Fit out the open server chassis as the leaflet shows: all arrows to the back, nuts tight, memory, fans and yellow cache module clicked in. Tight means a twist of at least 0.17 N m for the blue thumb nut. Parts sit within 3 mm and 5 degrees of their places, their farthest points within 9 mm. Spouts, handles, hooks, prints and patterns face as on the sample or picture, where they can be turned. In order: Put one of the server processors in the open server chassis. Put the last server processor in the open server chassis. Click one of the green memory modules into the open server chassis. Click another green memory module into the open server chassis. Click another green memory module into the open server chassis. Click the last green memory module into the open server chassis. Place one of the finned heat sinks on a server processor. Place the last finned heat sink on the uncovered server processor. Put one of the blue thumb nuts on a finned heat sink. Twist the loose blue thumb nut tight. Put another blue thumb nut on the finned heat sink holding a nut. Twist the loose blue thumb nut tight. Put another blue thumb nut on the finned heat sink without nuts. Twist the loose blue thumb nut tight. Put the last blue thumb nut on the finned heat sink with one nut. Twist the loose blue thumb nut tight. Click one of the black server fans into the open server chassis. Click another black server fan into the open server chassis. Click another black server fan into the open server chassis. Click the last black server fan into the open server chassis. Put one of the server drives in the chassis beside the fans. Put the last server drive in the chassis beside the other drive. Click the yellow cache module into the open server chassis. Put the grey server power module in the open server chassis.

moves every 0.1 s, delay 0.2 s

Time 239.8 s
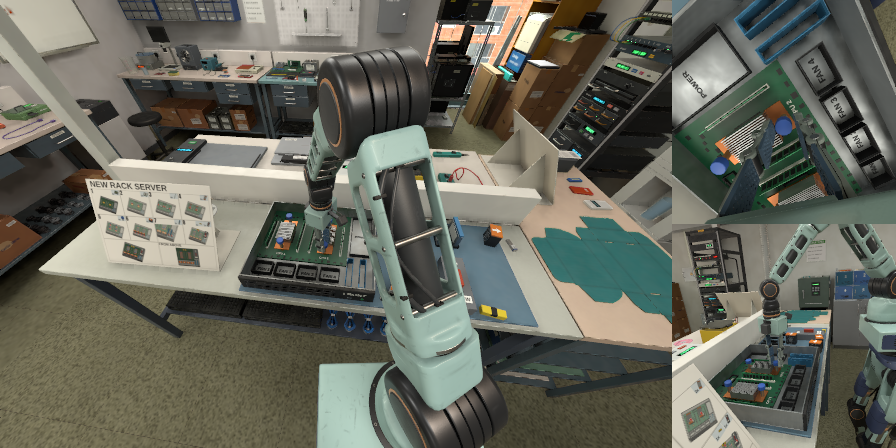C547 R492651369500600500463500407031e510518310 E499547

R500500500499448500500
R500500500500448500500
R500500500500448501500
R500500500499449501500
R501500500499449500500
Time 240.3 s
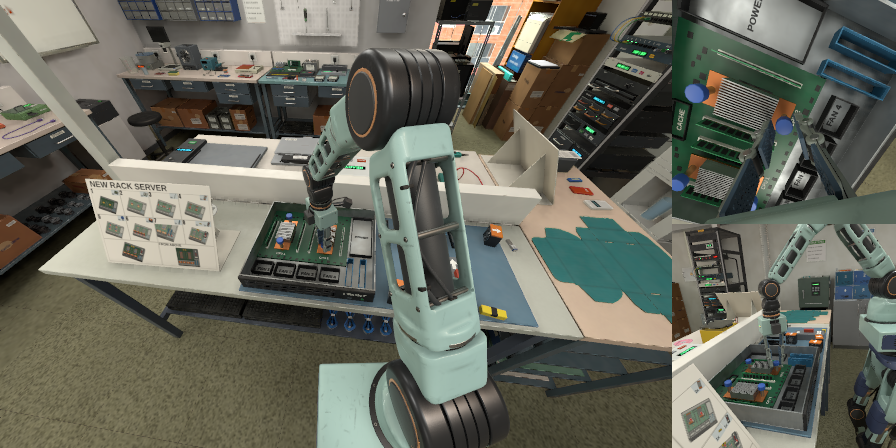C547 R492650369500600500558500418031e518518313 E499547

R500500500500448500500
R500500500500447500500e519504507
R500500500500448500500
R500500500500448500500
R500500500499449500500
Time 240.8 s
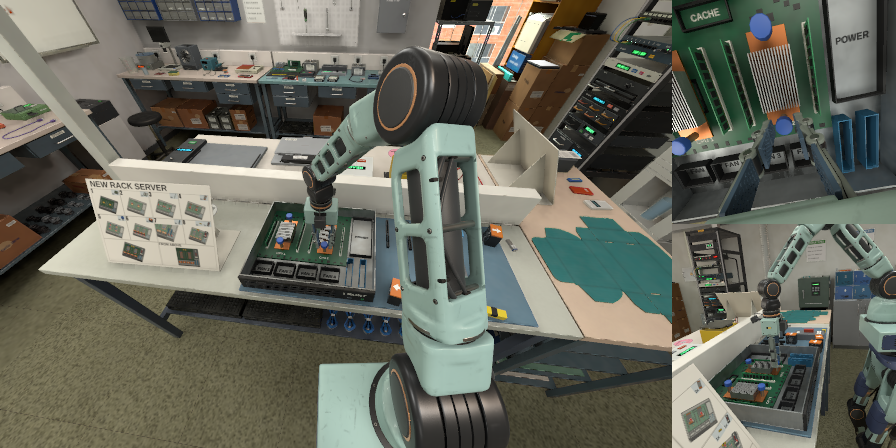C547 R492650369500600500600500502031e527520316 E499547

R500500500499449500500
R500500500500449500500
R500501500500448500500
R500500500500448500500e520509508
R501500500500448500500
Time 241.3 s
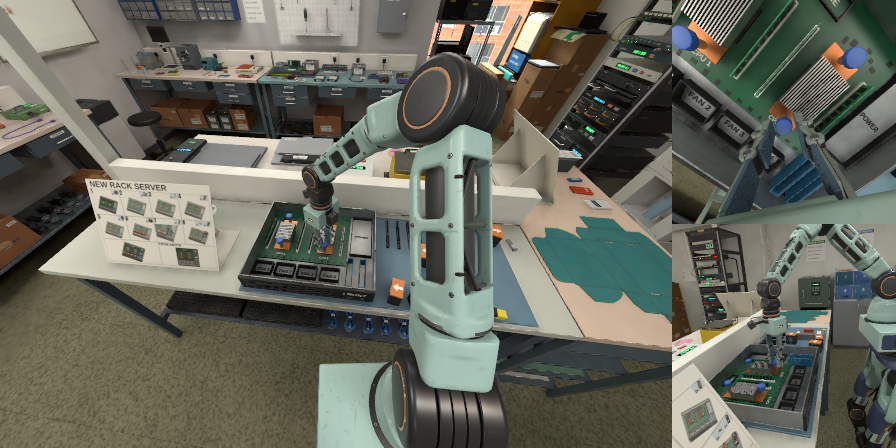C547 R491650369500600500555500584031e535523320 E499547

R501500500499448500500
R499501500499448500500
R499501500500448500500
R500500500500450500500
R501500499500458500500
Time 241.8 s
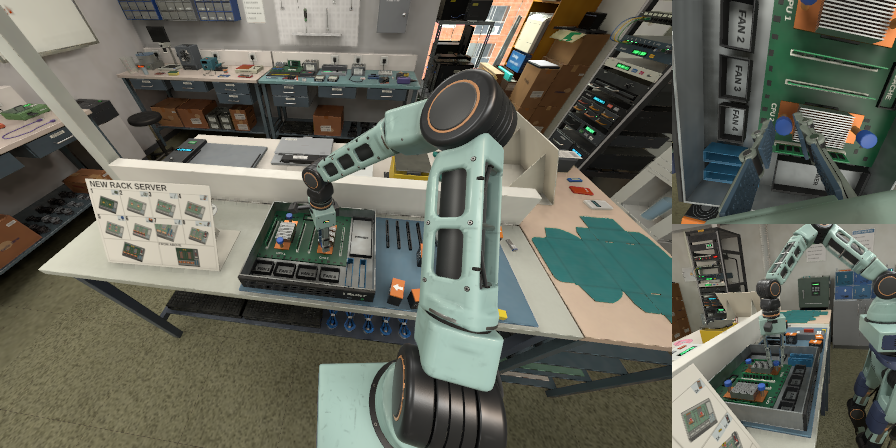C547 R492650369500600500460500592031e545528324 E499547

R500500500500467500500e513510505
R500500500500481500500
hold
hold
R500501500500500500481
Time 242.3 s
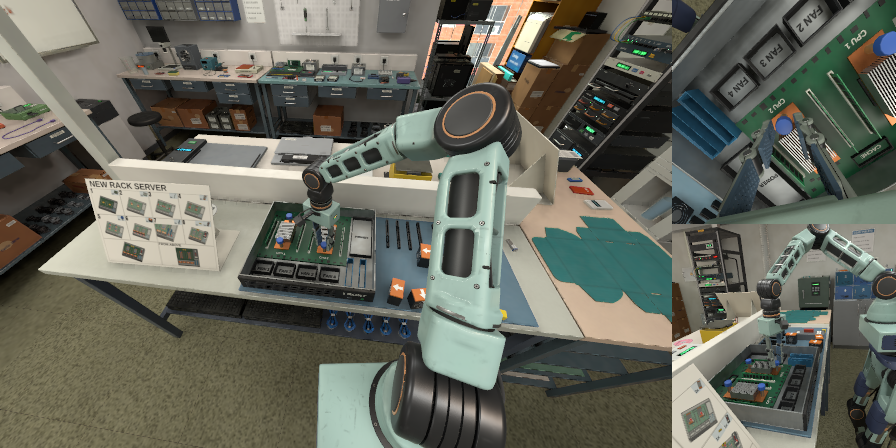C547 R492649369500600500415500553031e551532326 E499547

hold
R500500500
hold
hold
hold
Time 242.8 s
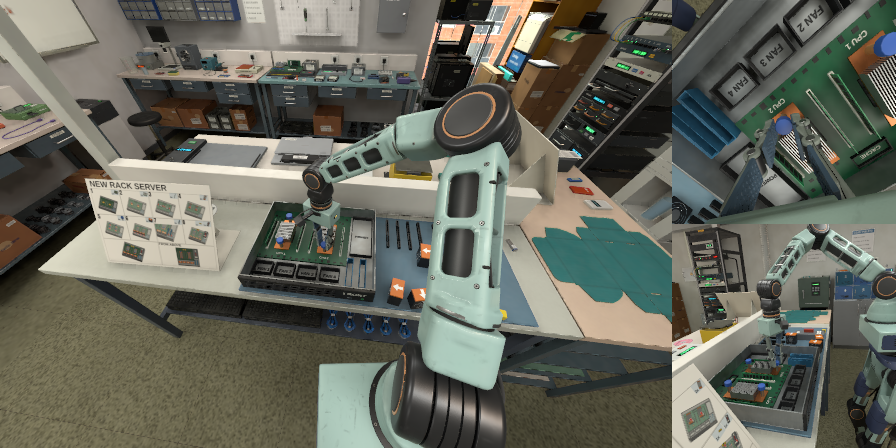C547 R492650369500600500415500553023e552533326 E499547

R500500500500503500500
R500500500500515500500
R500500500500530500500
R500500500500542500500
R500500500500549500500
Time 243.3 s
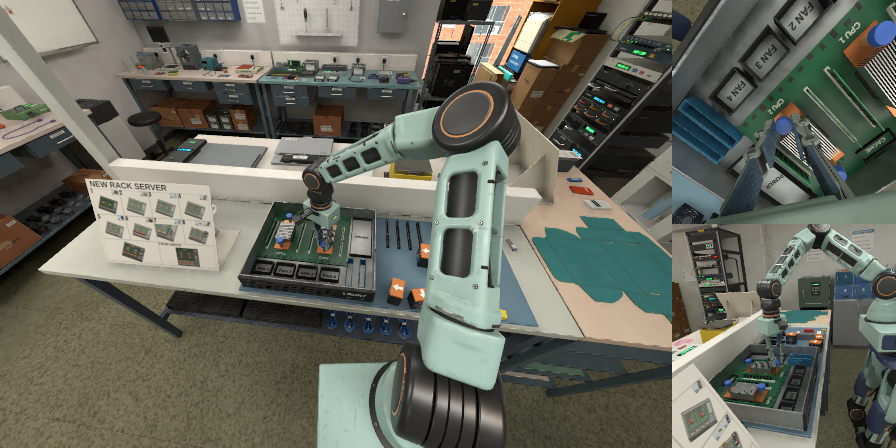C547 R492650369500600500425500566023e551532326 E499547

R500500500500552500500
R500500500500552500500
R500500500500552500500
R499499500500552500500e485491494
R499499500501552500500
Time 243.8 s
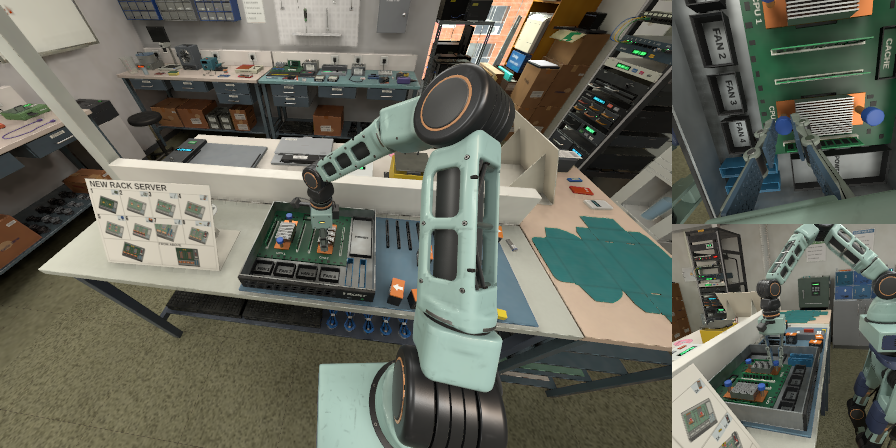C547 R492650369500600500508500600023e542526323 E499547

R499499500501552500500
R500499500501552500500
R500499500501553500500
R500499501501552500500
R500499501501551499500
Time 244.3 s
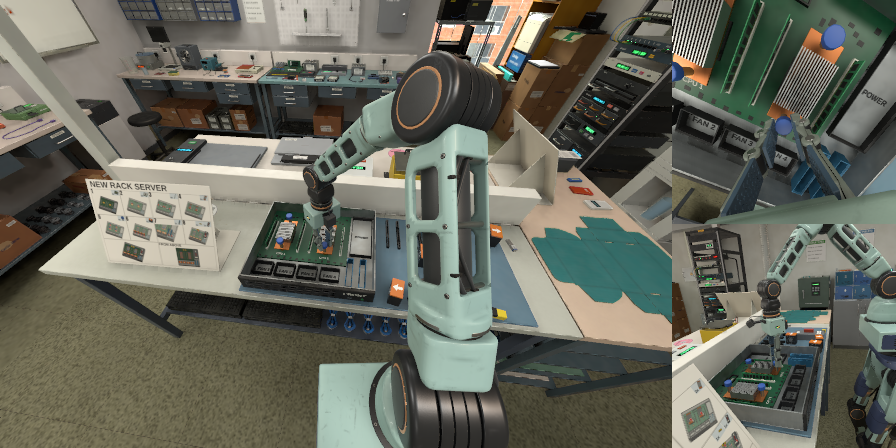C547 R492650369500600499587501549023e533522319 E499547

R500499501501551499500e486497494
R500499501501552499500
R500499501500553499500
R500499501500552499500
R500499501500552499500
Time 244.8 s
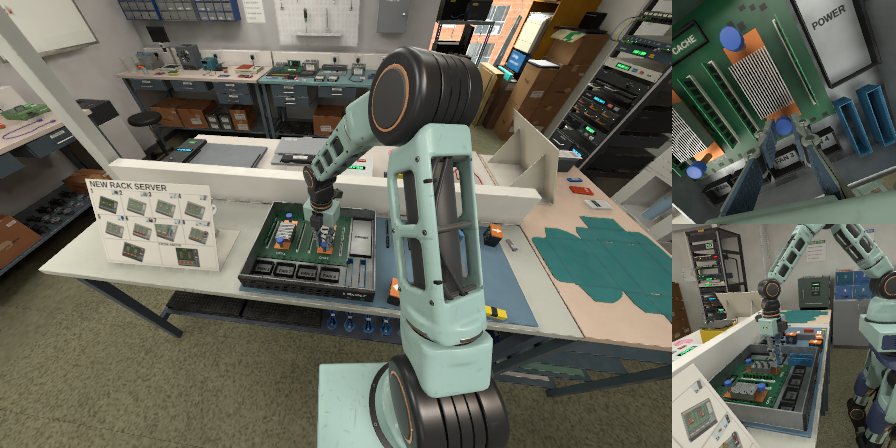C547 R492650369499600499589500455023e525519316 E499547

R500499500500552499500
R500499500500553499500
R500499500500552499500
R501499500500551499500
R501499500500552499500
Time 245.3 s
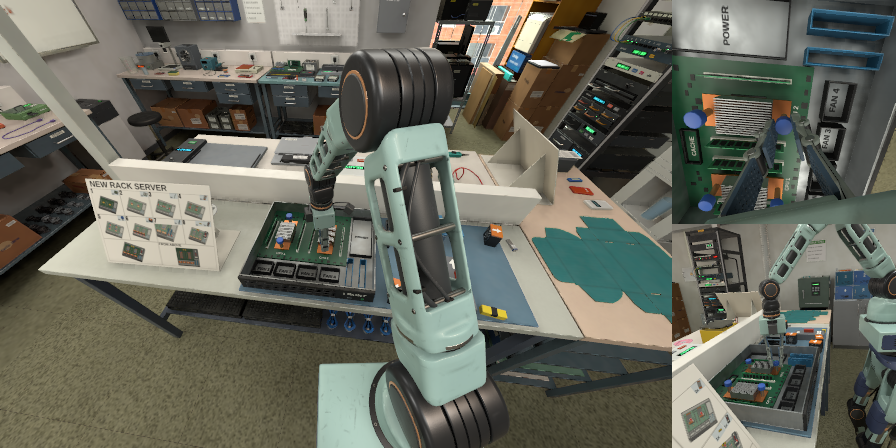C547 R492651369499600500512500401023e516518312 E499547

R501499500500552499500
R500499500500550499500e486501495
R500499500500543499500
R500499500500534500500
R500499500500519500500e490502496
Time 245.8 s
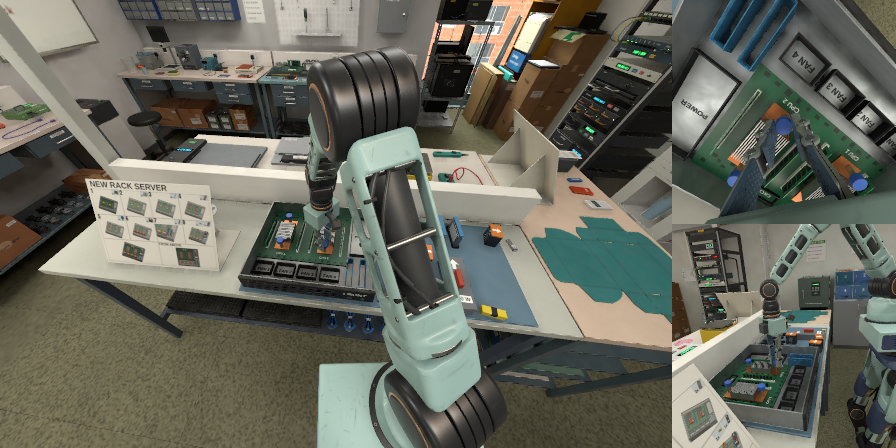C547 R492651369500600500426499433023e508519309 E499547

hold
hold
hold
R500499500500485500510
R500499500500469500508
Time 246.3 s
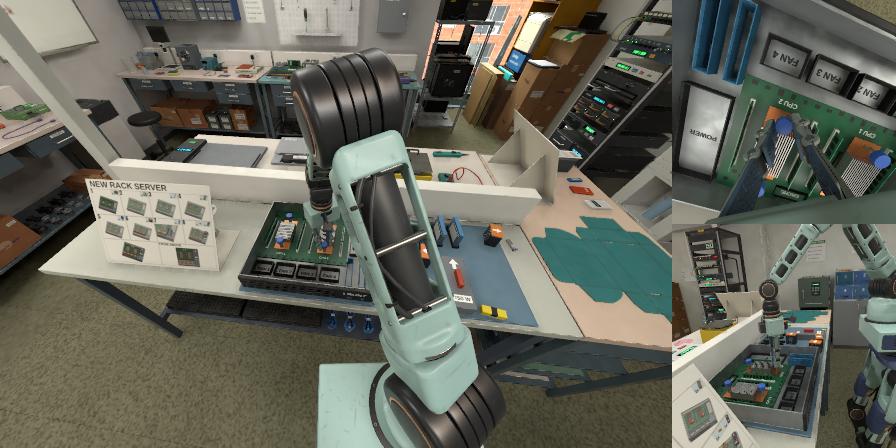C547 R492651369500600500412499452023e504519308 E499547

R501500500500458499500
R501501499500451499500
R500500499499449500500
R500500500499449500500
R500500500500448500500
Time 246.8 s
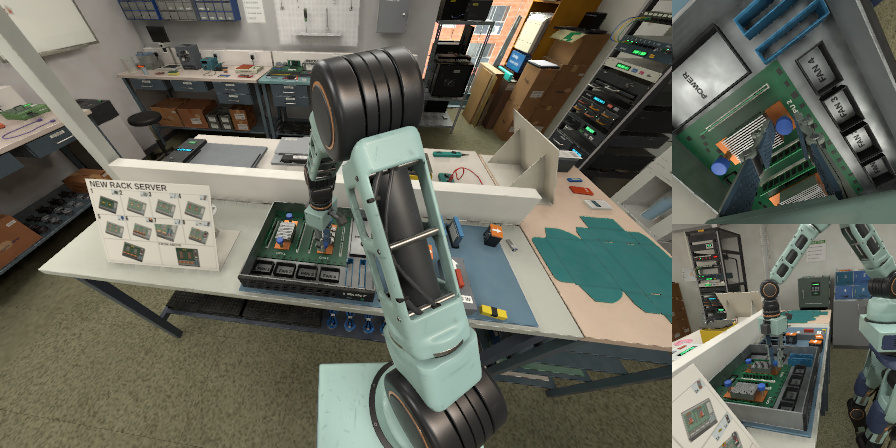C547 R492651369500600500462500407031e508518309 E499547

R500500500500448500500
R500500500499449500500e519501508
R500501500499449500500
R501501500499449500500
R500500499500448500500
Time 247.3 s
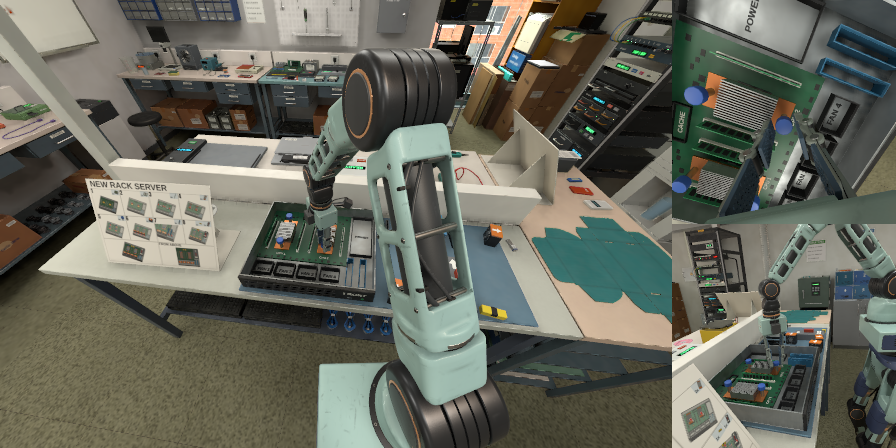C547 R492650369500600500555500417031e517518313 E499547

R500499500500449501500
R500500500499448500500
R500500501499448500500
R499500500500448500500
R500500500500448500500e519505507
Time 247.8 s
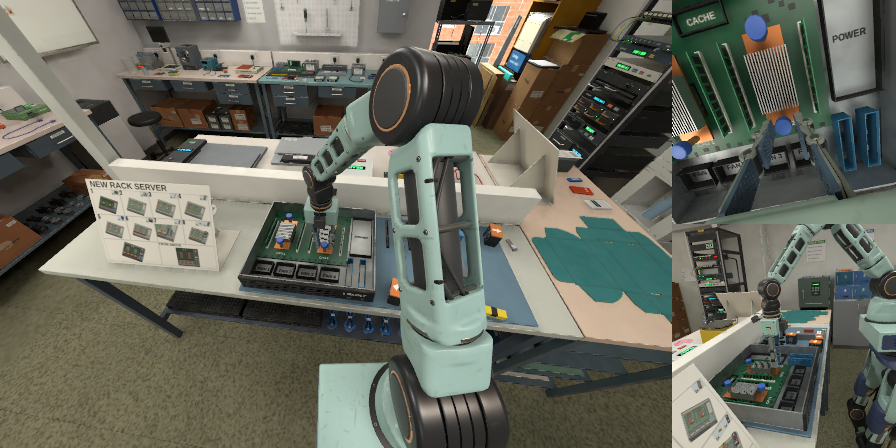C547 R492650369500600500600500498031e525520316 E499547

R500500499500448500500
R501500501499448500500
R500501500499448500500
R500501500500449500500
R500500499500449500500
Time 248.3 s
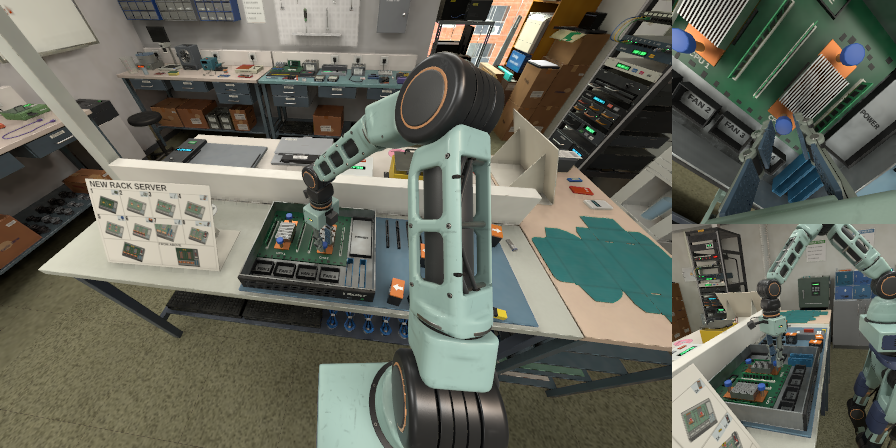C547 R492650369500600500557500582031e535522320 E499547

R500500500500449500500
R500500500499449500500e519511509
R500500500499448500500
R500500500500450500500
R500500500500457500500
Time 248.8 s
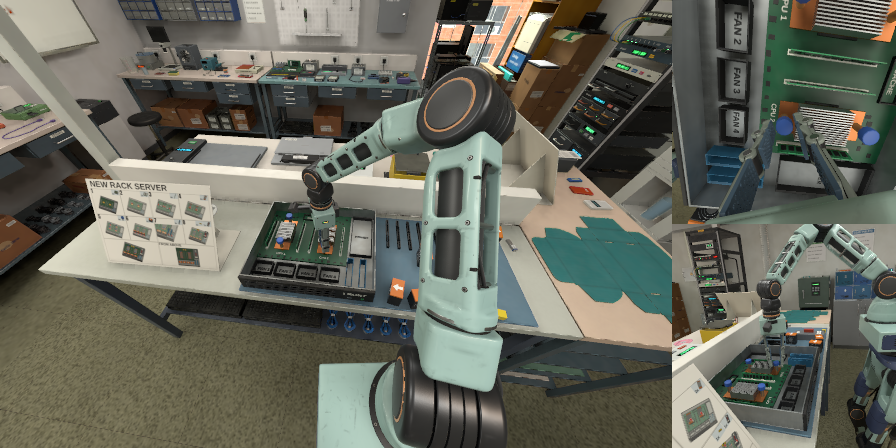C547 R492650369500600500464500593031e543527323 E499547

R500500500500467500500
R500500500500482500500
R500501499500494500500
hold
R500500500500500500481
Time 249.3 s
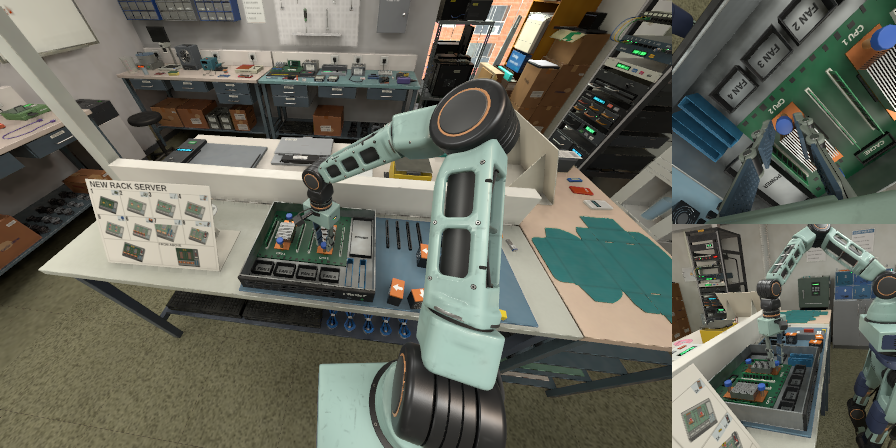C547 R492650369500600500418500558031e549531326 E499547

hold
hold
hold
hold
hold
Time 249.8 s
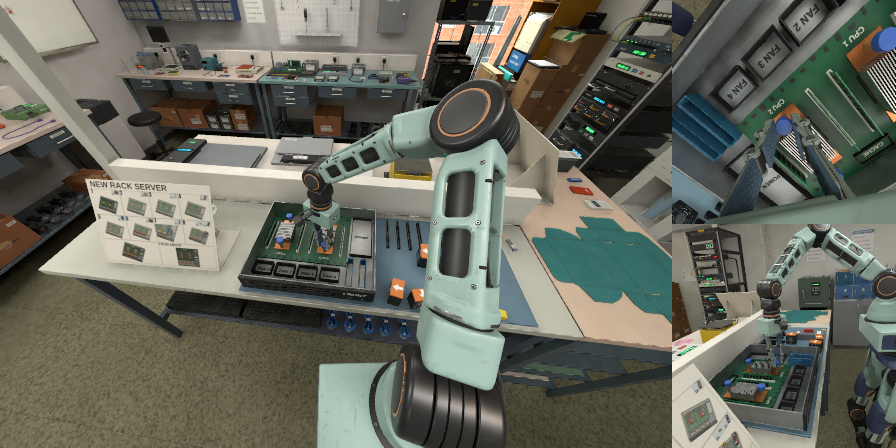C547 R492650369500600500418500557023e549531326 E499547

R500500500500503500500
R500500500500516500500
R500500500500530500500
R500500500500541500500e490493495
R500500500500548500500
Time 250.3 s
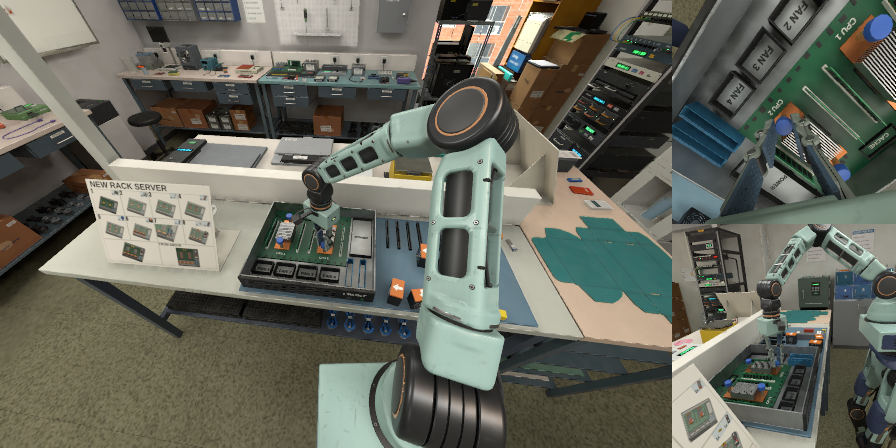C547 R491650369500600500429500570023e548530325 E499547

R500500500500552500500
R500500500500553500500
R500500500501552500500
R500500500501553500500
R500500500501553500500
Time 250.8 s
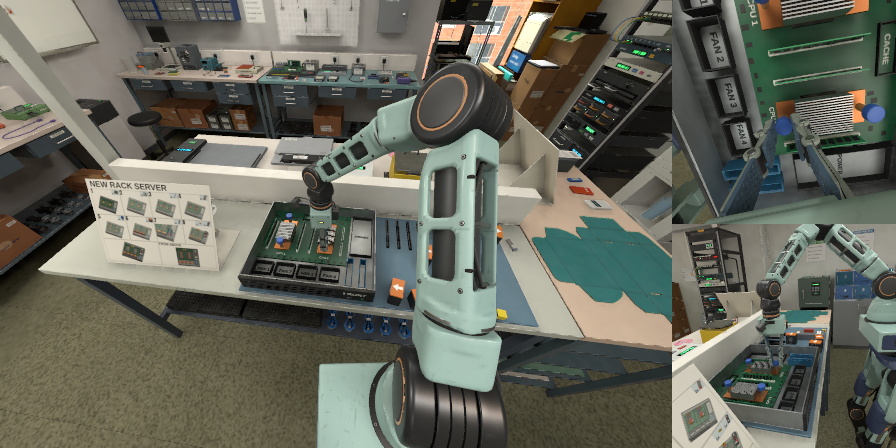C547 R492650369500600499512501599023e541525322 E499547

R500500500501553500500
R500500500501554500500e485493493
R500500500501555499500
R500500500500555499500
R500500500500555499500
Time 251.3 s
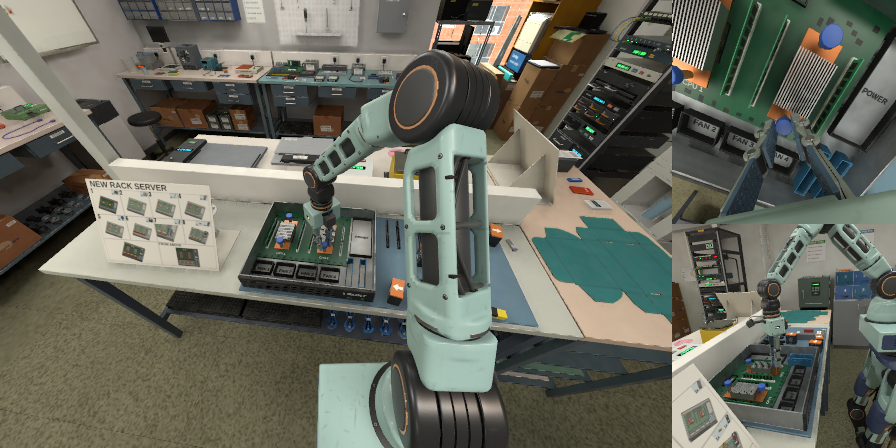C547 R492650369499600500588501547023e532522319 E499547

R500500500501556500500
R500500500501556500500
R500500500500556500500
R500500500500557500500
R500500501501557499500
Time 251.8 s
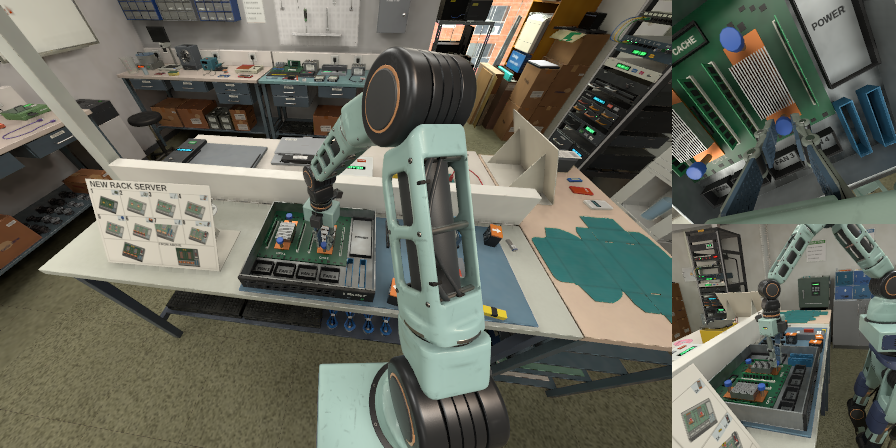C547 R492651369500600500589500455024e523519315 E499547

R500500500500556499500e485499494
R500500500500555500500
R501500501501556500500
R500500500500556500500
R500500500500556500500
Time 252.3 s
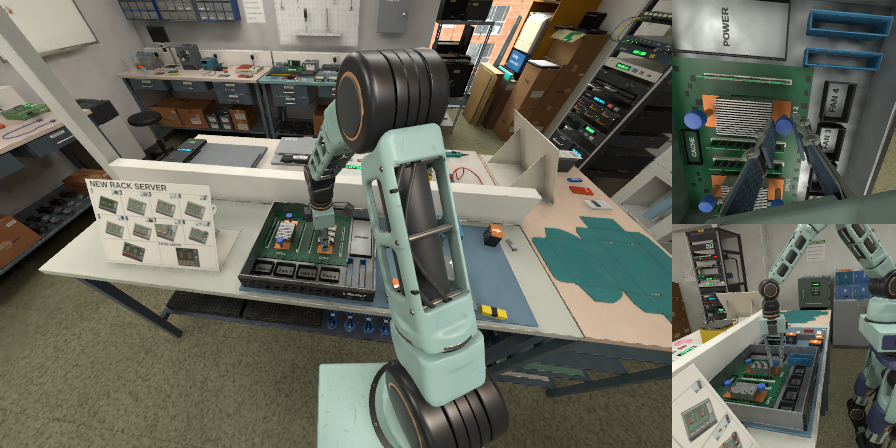C547 R492651369500600499511500401024e515518312 E499547

R500500500501556500500
R500500500501554500500
R500500500500547500500
R501500500499537499500
R500500500500522500500
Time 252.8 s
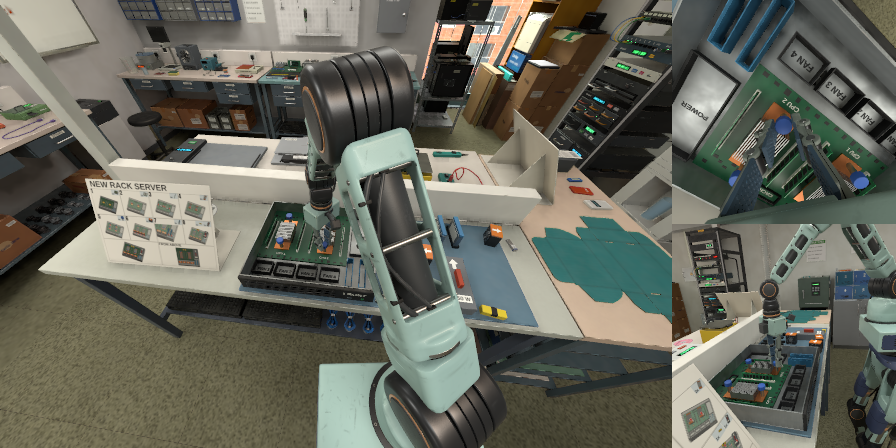C547 R492651369499600500424499434024e506519308 E499547

hold
R500500500500505500500
hold
hold
R500500500500504500510
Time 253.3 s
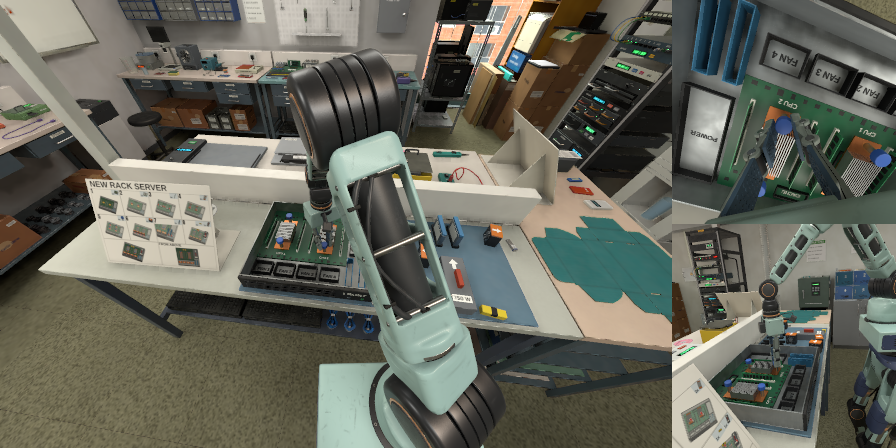C547 R492651369500600499411499454023e503519307 E499547

R500500500500503500509
hold
hold
hold
hold
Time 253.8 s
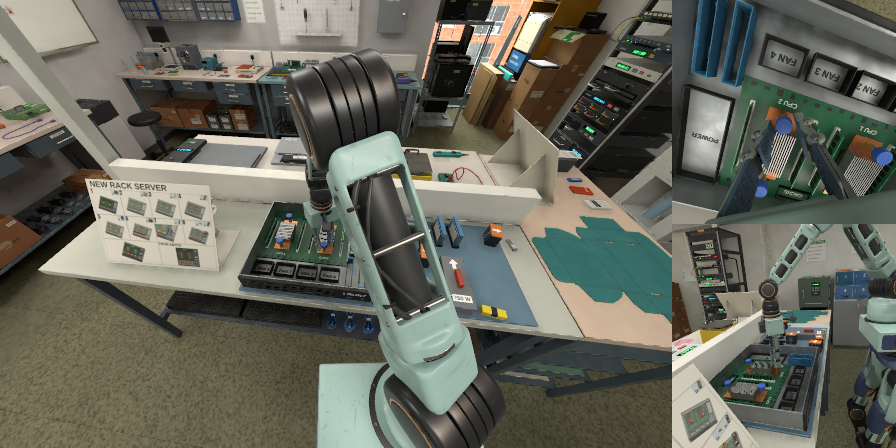C547 R492651369500600499410499456032e503519307 E499547

R500495500
R500490499e496496493
R500483499e494494489
R500481500
R500485501
R500491501
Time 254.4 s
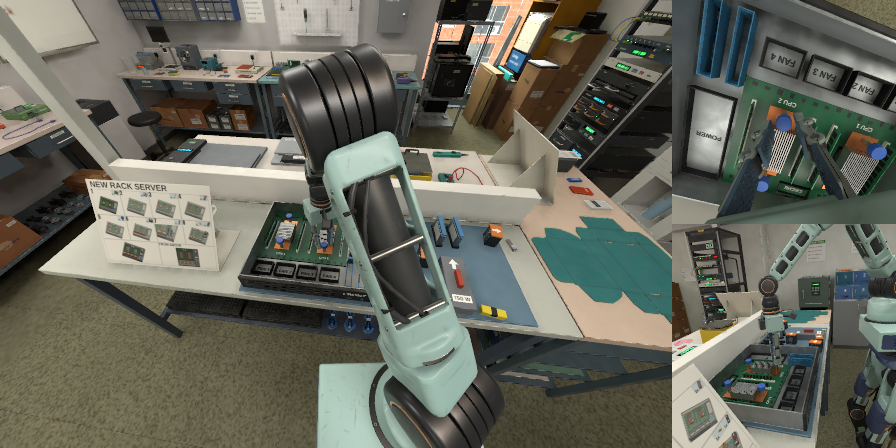C547 R492647369500600499410499456032e502518304 E499547

R500496499
hold
R500500500
hold
R500500500 B500499500
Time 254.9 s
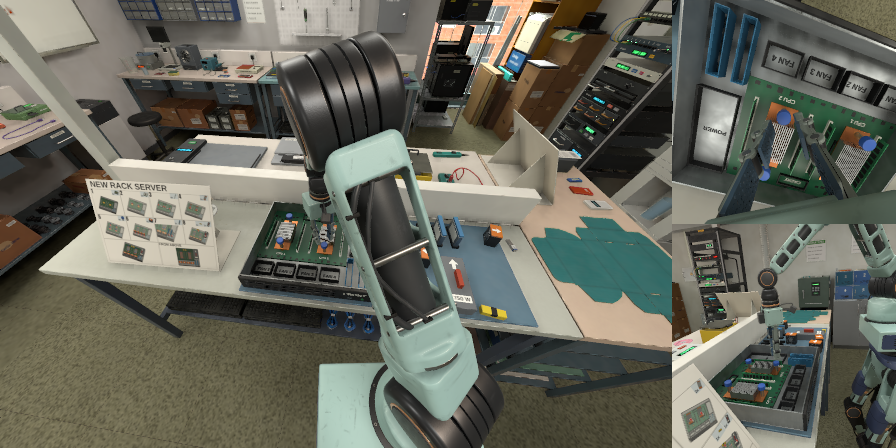C547 R492642369500600499410499456032e502516302 E499547

B498496500
B495489500
B491481500
B489475500
B487471500
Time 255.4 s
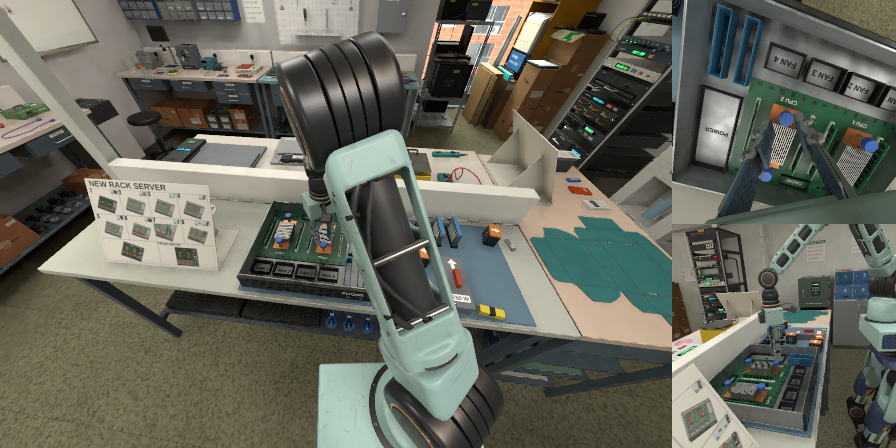C547 R492642369500600499410500456032e503516302 E499547

B486468500
B485467500
B486469500
B488474500
B491480500
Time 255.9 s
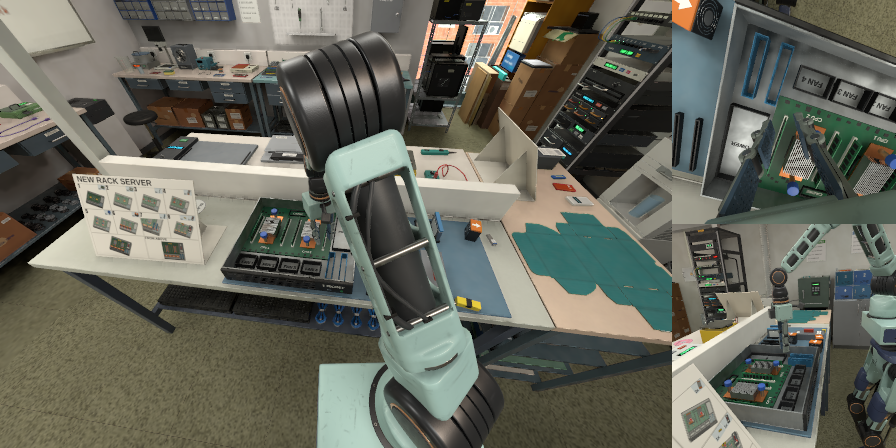C547 R492642369500600499410500456032e502516302 E499547

B494487500
B498495500
hold
hold
hold
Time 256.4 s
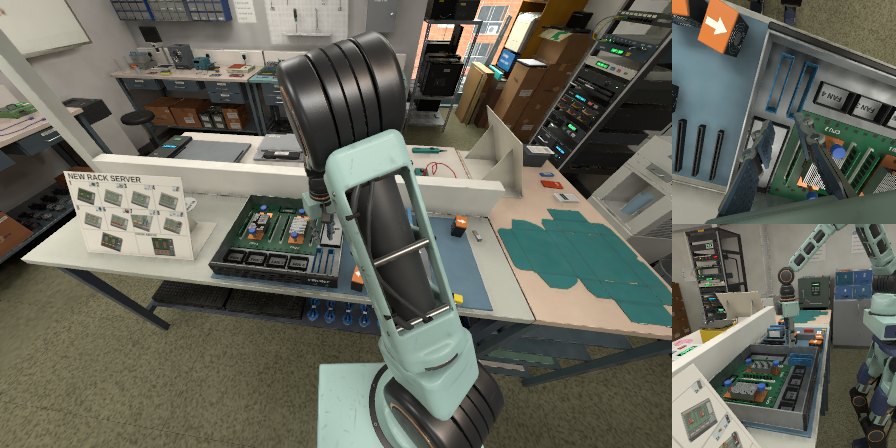C547 R492642369499600500410499456032e502516302 E499547

hold
hold
R503499497500498500522
R507498494500495500500
R512497489500490500500
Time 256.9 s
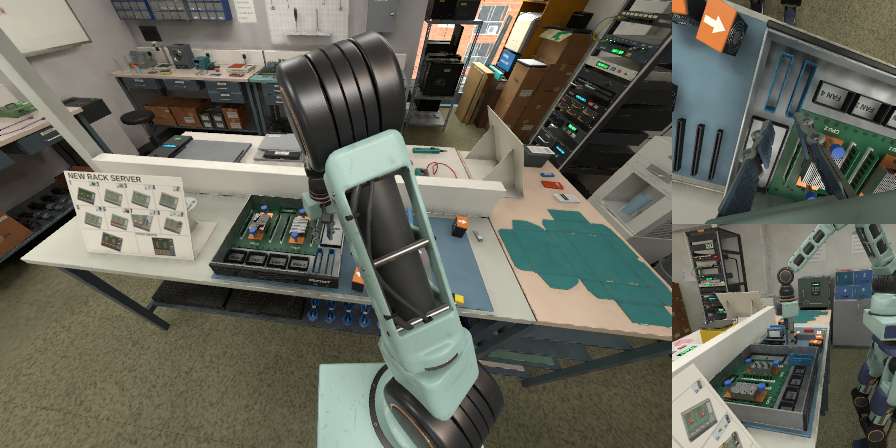C547 R492642369500600499410500456032e502516302 E499547

R516498485500486500500
R520499482500484500500
R522499481500482500500
R522499480500481500500
R523500480499481500500
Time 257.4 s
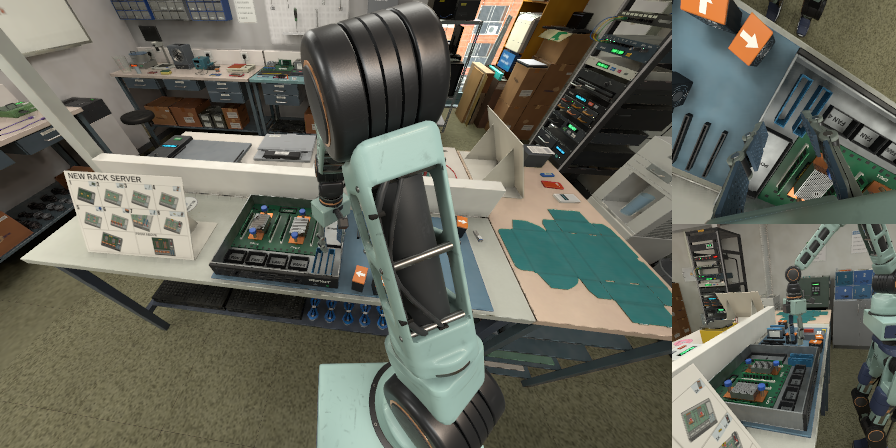C547 R500641361500600500423500436054e508511298 E499547

R522501480499481500500
R522501480500481500500
R521502481500482499500
R520503482499484499500
R517504485499487500500
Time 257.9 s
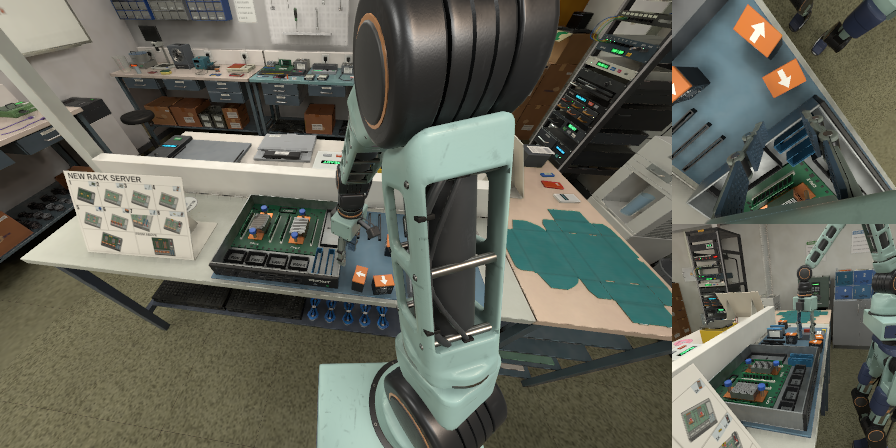C547 R512641350499600500450500413054e517506293 E499547

R513505488500490500500
R509507492500494500500
R505507496
R502504498
hold
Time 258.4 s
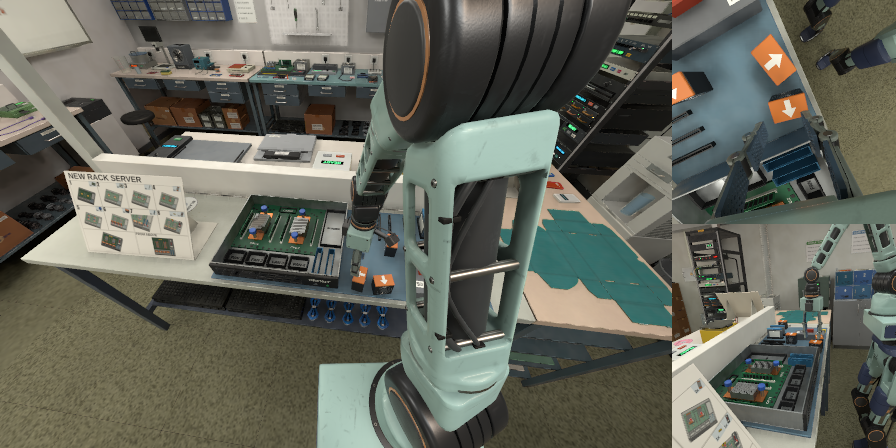C547 R519644344500600500468500405054e522504290 E499547

R500500500
hold
hold
hold
hold
R499501500
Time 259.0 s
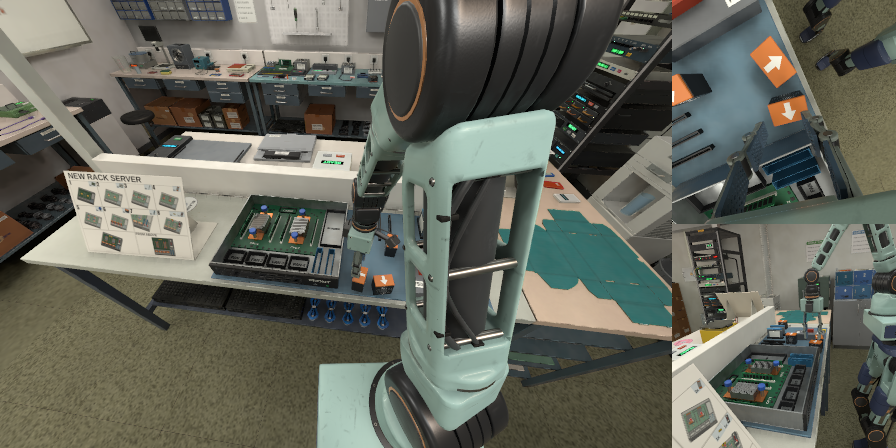C547 R519645343500600500468499405054e522504291 E499547

hold
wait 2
R500500500500496500490
R500499500500493500500
R500499500500491500500
R501500499500489500500
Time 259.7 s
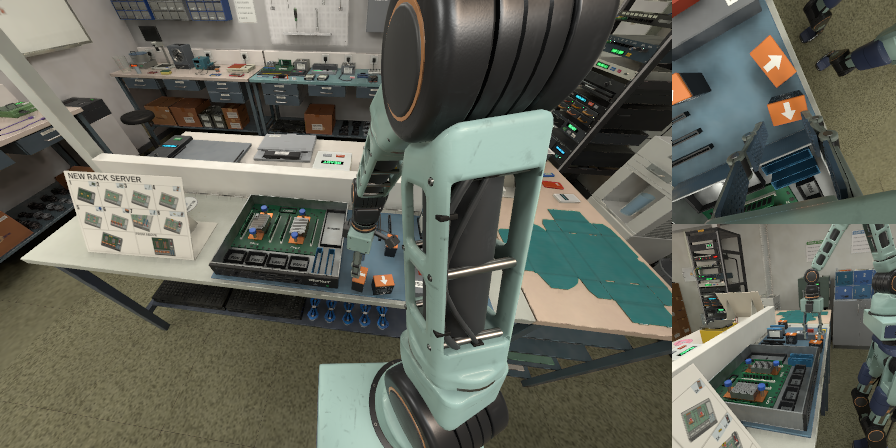C547 R519645343500600500470499405053e522505291 E499547

R501500499500486500500
R501500499500484500500
R501500499500483500500
R501500499500482500500
R500500499500482500500
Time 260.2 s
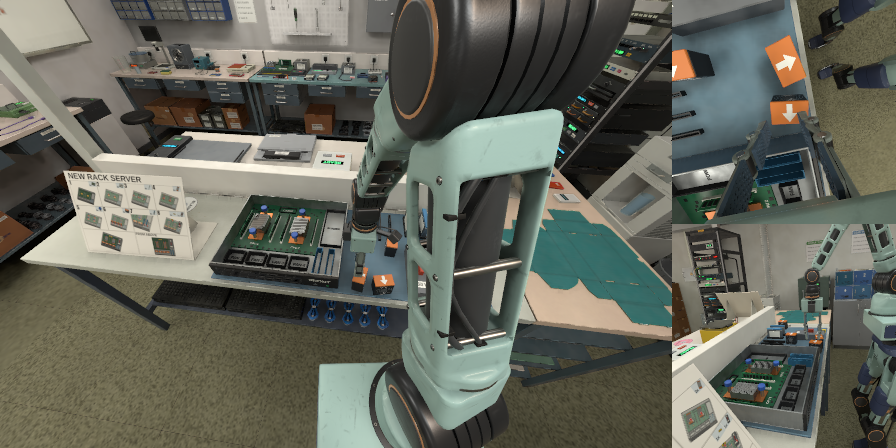C547 R519645343500600500493500400044e523504291 E499547

R501500498500482500500
R501500498500482500500
R501500499500482500500
R500500499500483500500
R501500498500483500500
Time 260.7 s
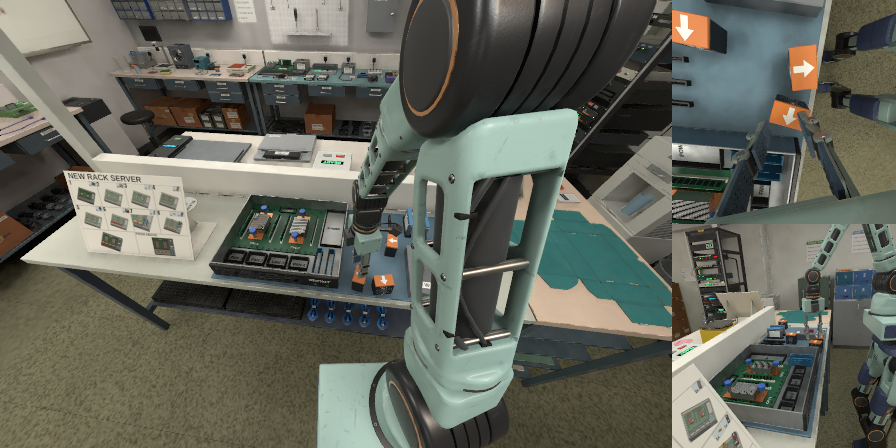C547 R520645342500600500527500404044e525504291 E499547

R501500498500482500500
R501500499500482500500
R501500499500482500500
R501500499500482500500
R500500499499483500500
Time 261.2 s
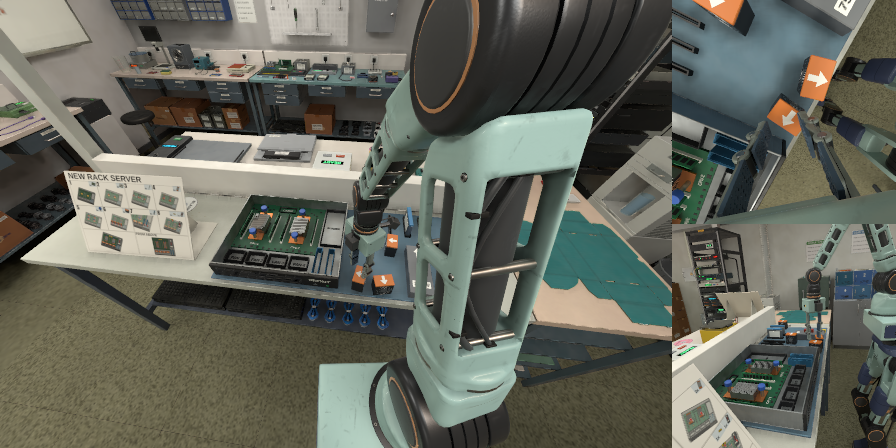C547 R520645341500600500557500418044e527504290 E499547

R500500499499482500500
R501500499500482500500
R501500498500483500500
R501500498500484500500
R501500499500486500500
